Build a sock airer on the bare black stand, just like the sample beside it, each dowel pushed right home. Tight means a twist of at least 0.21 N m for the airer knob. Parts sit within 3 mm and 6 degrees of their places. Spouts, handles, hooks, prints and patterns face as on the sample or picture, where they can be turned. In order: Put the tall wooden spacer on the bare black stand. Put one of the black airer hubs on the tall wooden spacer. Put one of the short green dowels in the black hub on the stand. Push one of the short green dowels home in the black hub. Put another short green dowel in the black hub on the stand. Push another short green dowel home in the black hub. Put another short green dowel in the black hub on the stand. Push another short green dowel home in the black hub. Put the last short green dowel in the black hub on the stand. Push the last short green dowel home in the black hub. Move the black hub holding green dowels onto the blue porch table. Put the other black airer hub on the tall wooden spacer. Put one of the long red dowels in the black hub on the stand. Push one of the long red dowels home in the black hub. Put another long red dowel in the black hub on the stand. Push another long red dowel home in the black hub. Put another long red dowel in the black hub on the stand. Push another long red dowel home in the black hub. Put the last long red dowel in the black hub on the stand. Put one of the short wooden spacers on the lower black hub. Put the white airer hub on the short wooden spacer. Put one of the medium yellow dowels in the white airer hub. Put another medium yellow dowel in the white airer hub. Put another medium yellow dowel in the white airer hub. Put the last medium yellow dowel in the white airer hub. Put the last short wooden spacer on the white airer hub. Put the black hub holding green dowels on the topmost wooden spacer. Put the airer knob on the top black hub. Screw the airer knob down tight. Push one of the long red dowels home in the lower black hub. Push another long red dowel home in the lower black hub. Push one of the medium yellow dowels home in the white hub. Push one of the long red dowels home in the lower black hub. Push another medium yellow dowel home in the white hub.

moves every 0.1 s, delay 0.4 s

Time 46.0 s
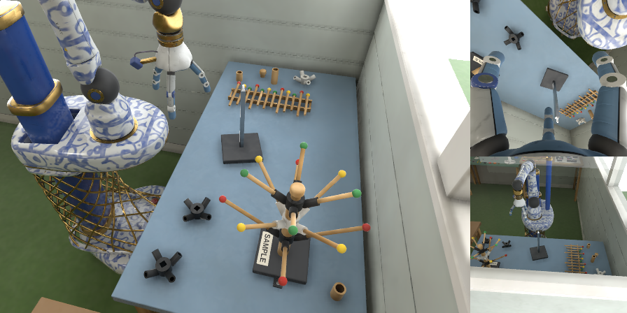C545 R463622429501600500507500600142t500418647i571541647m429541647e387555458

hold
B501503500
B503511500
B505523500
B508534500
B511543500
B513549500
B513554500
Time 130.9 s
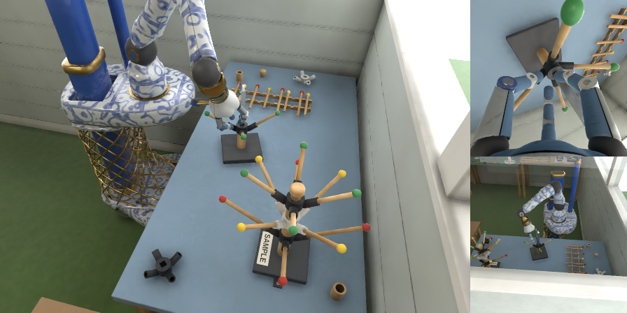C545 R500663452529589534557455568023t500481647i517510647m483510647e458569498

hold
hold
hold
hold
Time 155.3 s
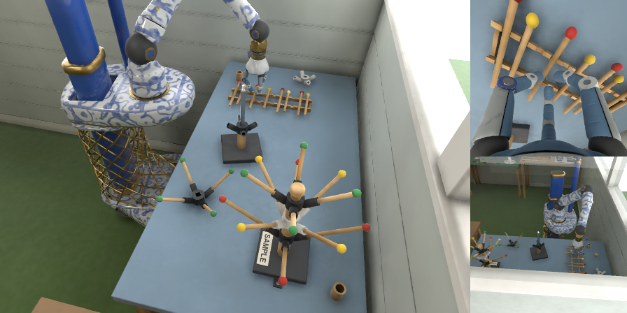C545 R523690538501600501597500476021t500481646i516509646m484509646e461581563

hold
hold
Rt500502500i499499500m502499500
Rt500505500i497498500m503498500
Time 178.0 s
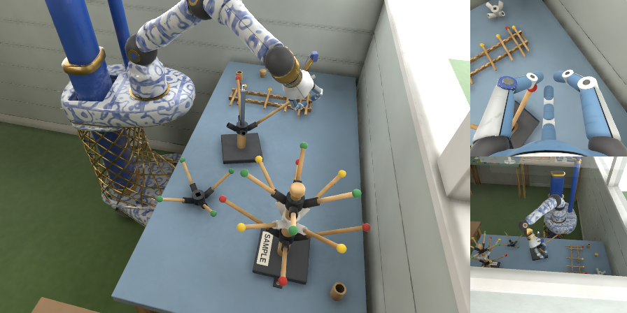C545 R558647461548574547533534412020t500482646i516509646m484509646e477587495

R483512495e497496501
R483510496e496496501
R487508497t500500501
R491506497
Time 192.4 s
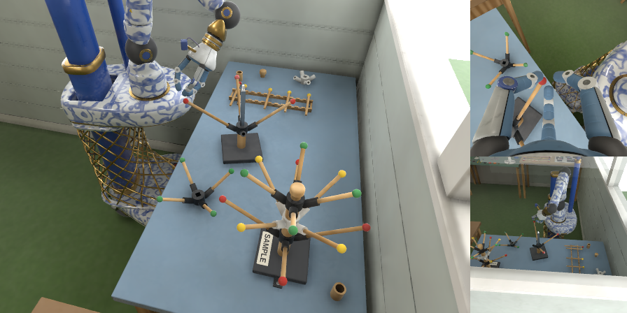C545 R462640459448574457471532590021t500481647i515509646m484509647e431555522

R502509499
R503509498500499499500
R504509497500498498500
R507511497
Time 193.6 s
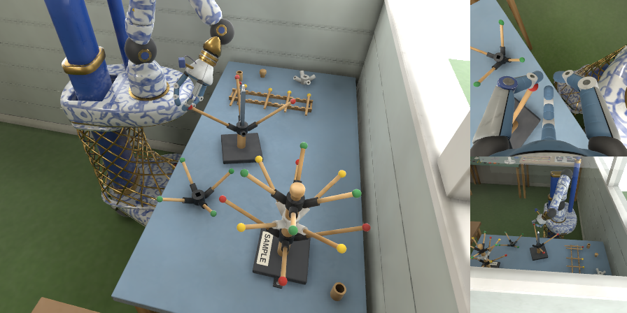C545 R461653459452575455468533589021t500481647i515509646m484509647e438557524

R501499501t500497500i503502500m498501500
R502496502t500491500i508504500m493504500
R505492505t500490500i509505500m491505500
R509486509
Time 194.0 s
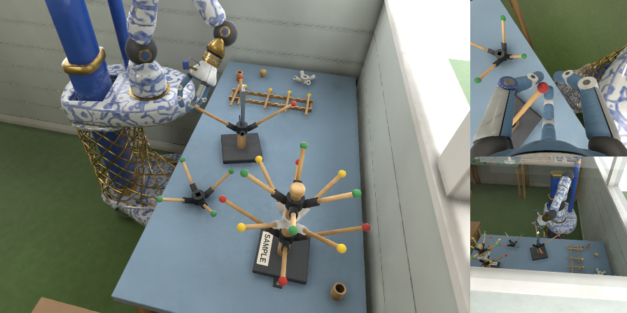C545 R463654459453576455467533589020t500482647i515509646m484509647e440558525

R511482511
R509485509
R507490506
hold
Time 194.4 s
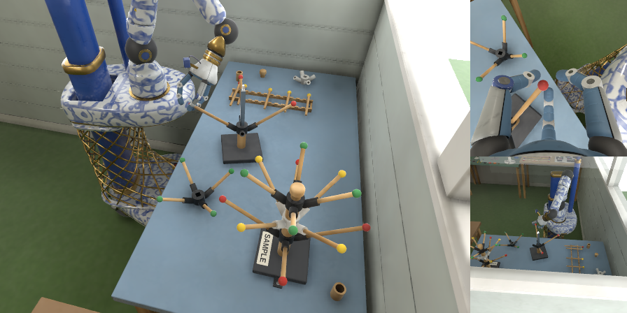C545 R464653460453576455467533589034t500474647i521512646m479512646e439557525

R501498501
hold
hold
R499499498499501500500t500503500i498499500m502499500
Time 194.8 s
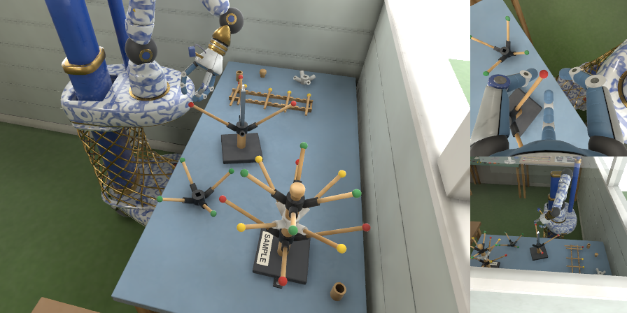C545 R468646464453576455467533589042t500471647i525514646m475515647e436557525

R497498497500503500500t500508500i493496500m507496500
R495496496500505500500t500501500i498499500m502499500
R494495495500506500500t500507498i491495497m509495497
R494495496500505500500t500504500i497499500m503498500
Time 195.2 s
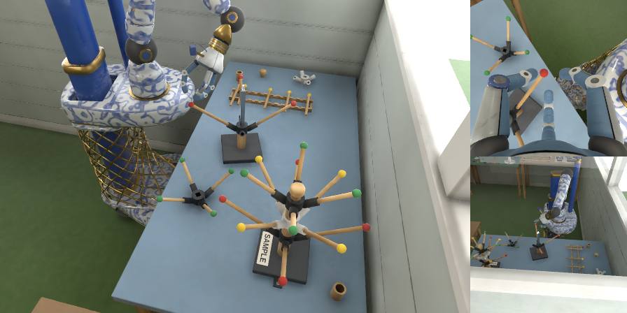C545 R468646464453576455467533589042t500471647i525514646m475515647e436557525

R496497497500504500500i497499501m503498501
R498498499t500502501i499499501m502499501
Rt500506498i493496497m508496497
Rt500501500i499499500m501499500
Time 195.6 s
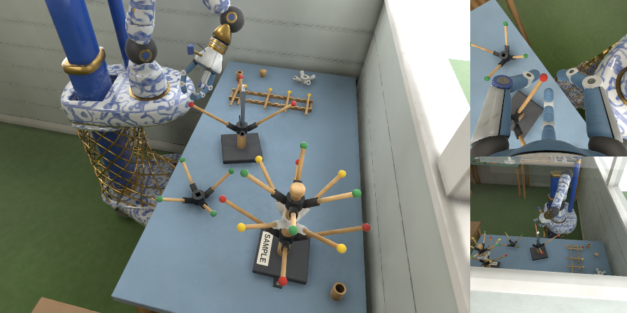C545 R467644462450576458473533590031t500476646i520511646m480512646e437557524

Rt500504498i495497498m505497497
Rt500498501i502501502m497501501
hold
Rm497502502
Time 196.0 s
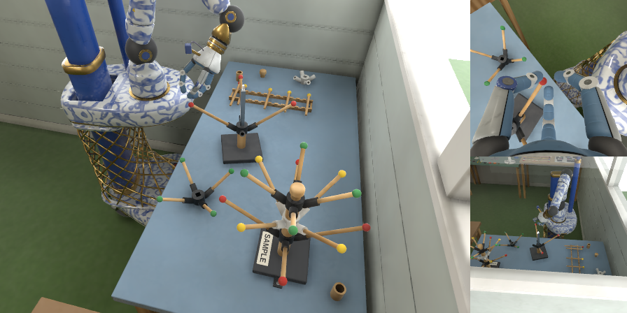C545 R465643462449576459476533591020t500482646i516509646m485509646e437557524

hold
hold
R500500499
R500500499501499501500
R500500499500500500500
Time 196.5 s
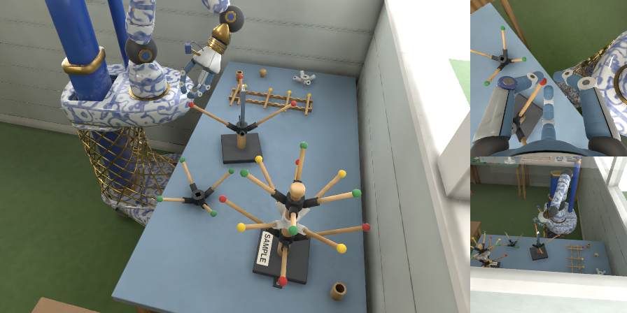C545 R465643462449576459476533591020t500482646i515509647m484509646e437557524

hold
hold
hold
hold
R497504502500501500500
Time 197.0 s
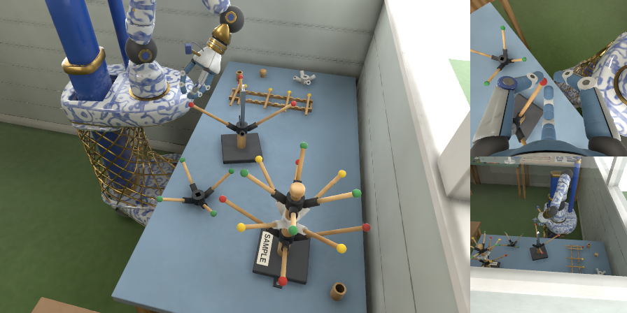C545 R465644462449576459476533591021t500482646i515509647m484509647e437557524

R493509504
R488516504
R485520504
R491517502
R500511499e510503507
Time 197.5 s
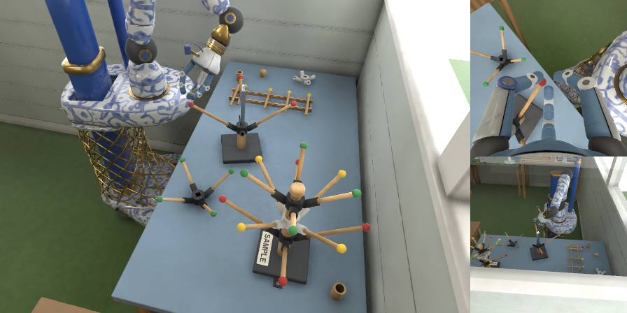C545 R464645462448576460477533592021t500482646i515509647m484509647e437557524

R505507496500498499500e510503507
R506504495500495499500e505501503
R505504492500492500500e502500500
R507504491500491500500
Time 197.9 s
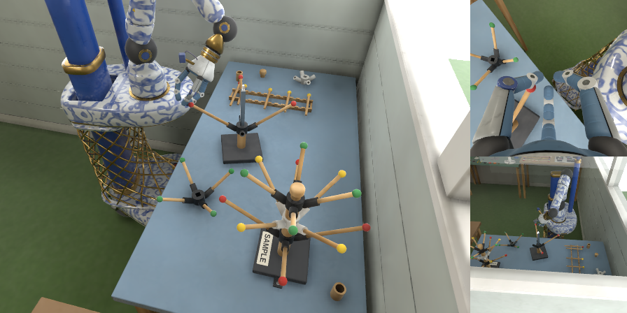C545 R460652463448575460477533591021t500482646i515509647m484509647e437557524

R508504494500493500500
R508503497
hold
hold
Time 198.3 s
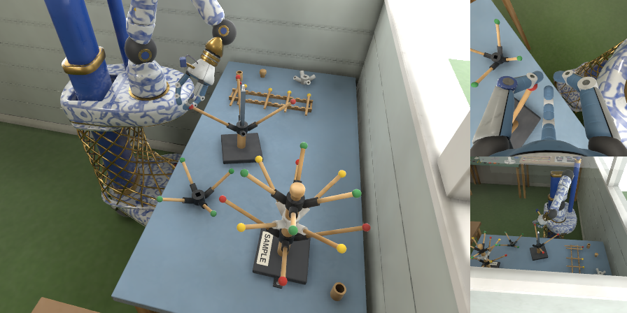C545 R461654460451575456471534590021t500481647i516509647m484509647e440557526

hold
R503499501
R500495501
R500487504
R503480509500499500500
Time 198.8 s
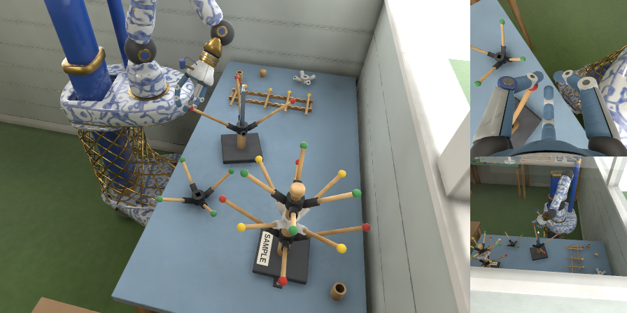C545 R461654459453575454469535588021t500482646i516509647m484509647e439557525

R507480515500502498500
R511485520499505495500
R513496525497511490500
R513505531496517485500
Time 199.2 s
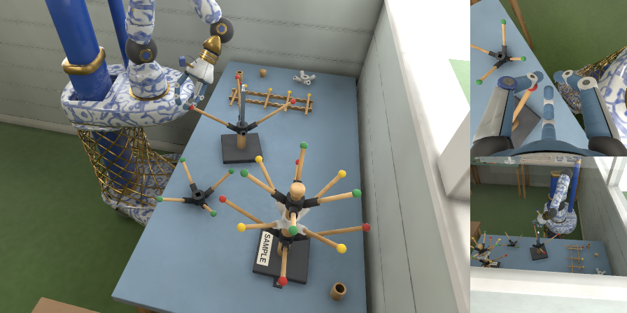C545 R461651459454575454467534588021t500481646i516509647m484509647e434556523

R515511538496522481500
R517515542496525479500
R519516545496529478500
R520516546497530478500
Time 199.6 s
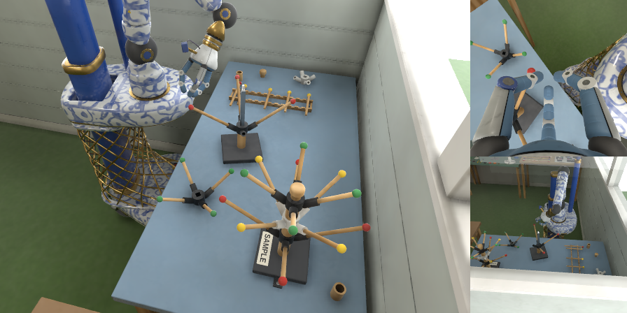C545 R465645468457578455478539589021t500481646i516509647m484509647e427555520

R519517546499531478500
R519518545500532479500
R521518545502533480500
R522519546503533481500
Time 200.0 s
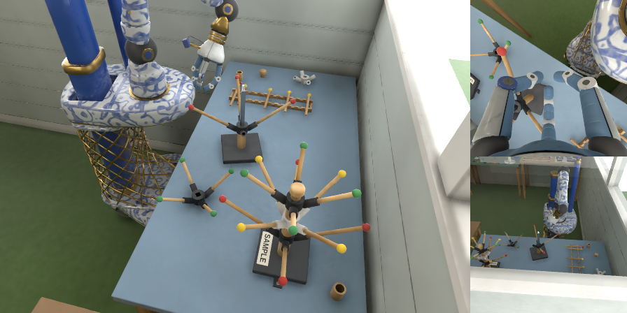C545 R473651486467587464523545586021t500481646i516509647m484509647e425554520

R521519545504533482500
R522521546505534482500
R523524545506534484500
R523528543507533486500e516507527
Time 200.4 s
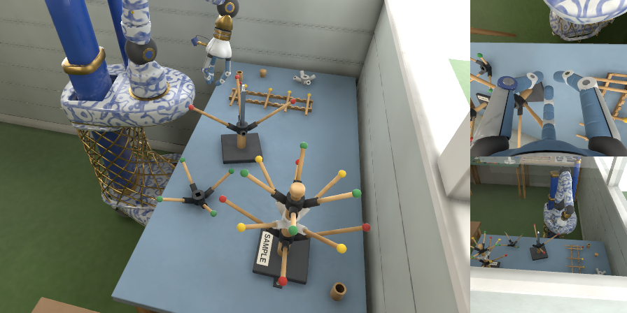C545 R482659506480595475571532562021t500481646i516509647m484509647e427555523

R521531539508530487500e518509529
R518531533507526489500
R514530524506519492500
R511528517505513494500
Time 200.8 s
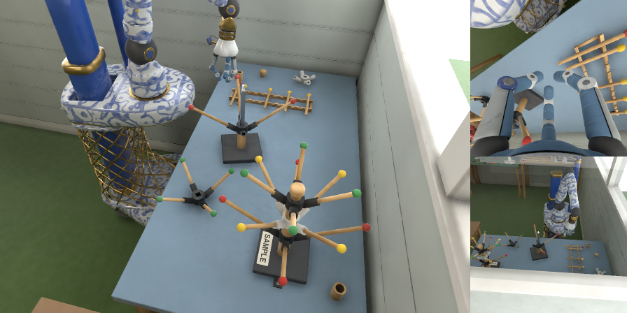C545 R491668526494599486598509520021t500481646i516509647m484509647e431556530

R506522509503508496500
R503515503
R501508500501501499500
hold
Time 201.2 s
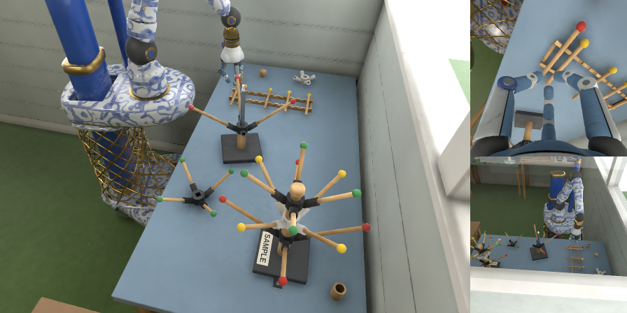C545 R499681541505600496598494483021t500481646i516509647m484509647e440560542

hold
hold
hold
R502505500501500500500
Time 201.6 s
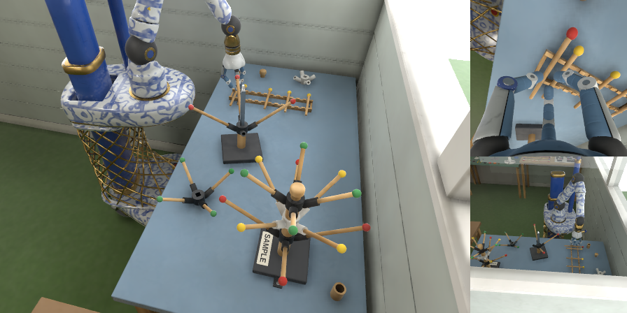C545 R501689543508600498596492475021t500481646i516509647m484509647e445563546

R503511500
R504514500501499500500
R502514500
R501512500
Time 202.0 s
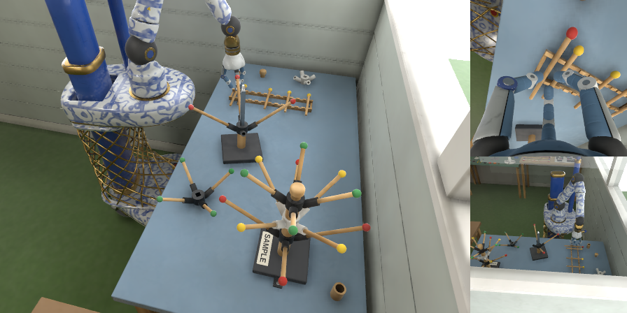C545 R501689543508600498596491475021t500481646i516509647m484509647e445563545

R501510500
hold
R500501499
hold
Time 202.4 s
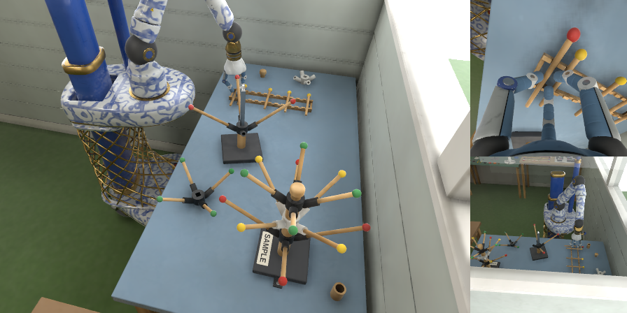C545 R502695543508600499597492476021t500481646i516509647m484509647e450565546

hold
Rt500502500i497498500m502499500
Rt500505500i496497500m504497500
Ri495497500
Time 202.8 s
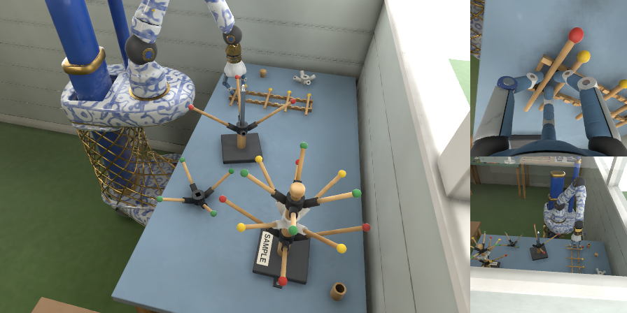C545 R503697543508600499597492476021t500481646i515509647m484509647e452567547

Rt500499500i497499500m504497500
Rt500499500i500500499m505497500
hold
Rt500506498i495496498m504498498
Rt500513494i486491493m510494493
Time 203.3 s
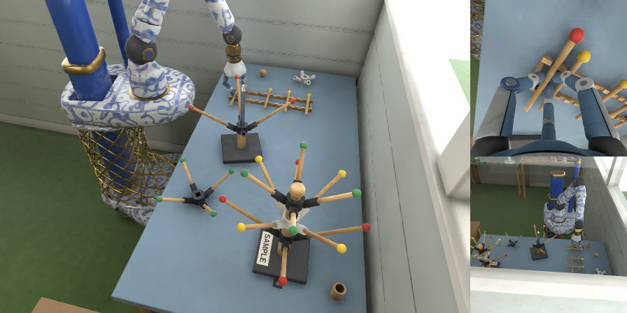C545 R503697543508600499597492476015t500484647i513508647m487508647e452567547

Rt500518490i480488487m517489487
Rt500518490i483488488m516488487
Rt500517491i484488487m516488487
Ri484488488m516489488
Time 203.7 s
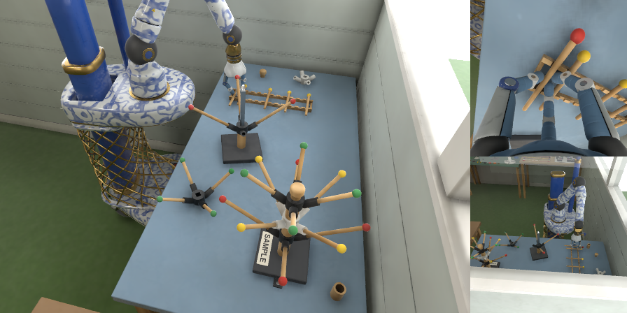C545 R503697543508600499597492476012t500483647i511507646m491506647e452567547

hold
hold
R500495500
R500488500
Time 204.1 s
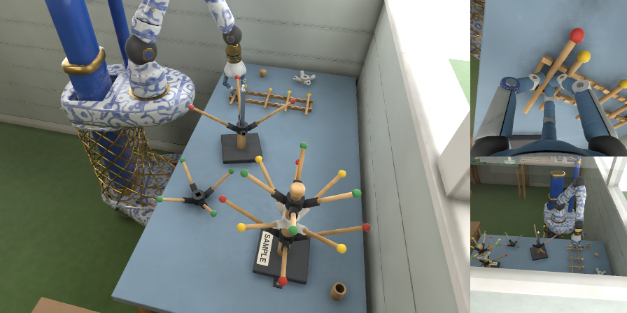C545 R503697543508600499597492476004t500485646i505506644m494506644e452567547

R501478498500502500500
R504469495500505500500
R510465486500511498500
R516464476499519497500
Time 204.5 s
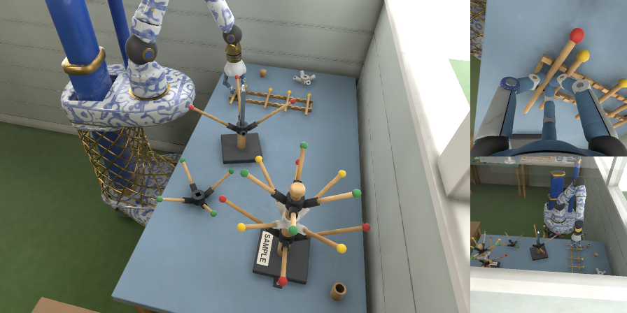C545 R503695543508600500597492476004t500485646i505505644m494506644e452566547

R522465466499526496500
R526467460499531494500
R529471456499534492500e501501502
R531475455499535492500
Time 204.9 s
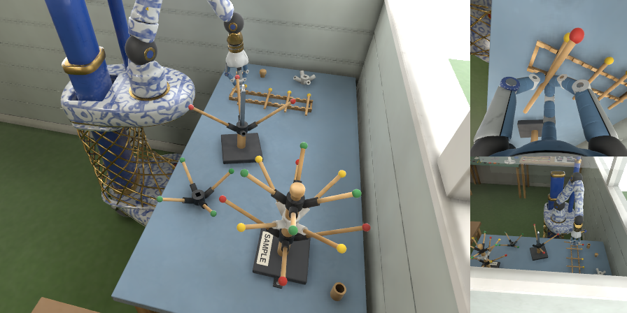C545 R506682539510599499593490464004t500485646i505505644m494506644e444562543

R532477453500535491500
R530479451501535489500
R526479448502535488500
R522478447502534488500
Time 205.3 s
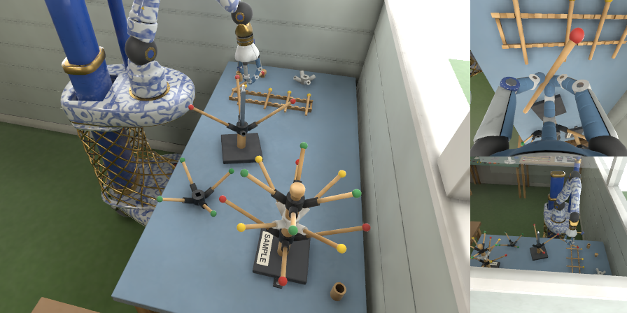C545 R517668521517598492565483426004t500485646i505505644m494506644e441560540

R516478445502533488500
R510478444502531488500
R505479443503529489500
R501481443503528489500
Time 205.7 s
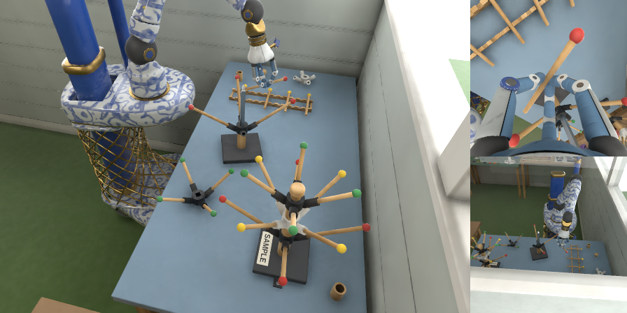C545 R530659500525596484517480404004t500485646i505505644m494506644e448563541

R498484441503527488500
R495487441503526488500
R490493441503526488500
R485498442503526487500e512505482
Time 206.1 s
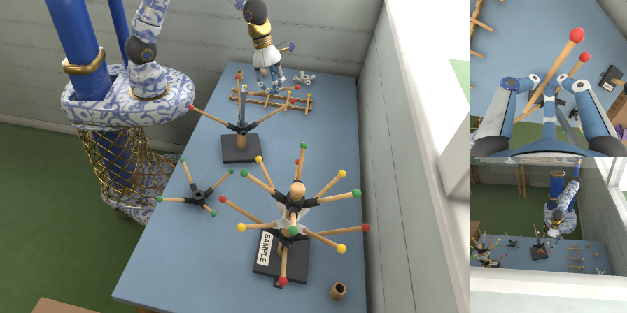C545 R534650475531592476469486406004t500485646i505505644m494506644e454565538

R477505446503526485500e506502482
R470511451503526484500
R466516461503524484500
R466519472502521484500
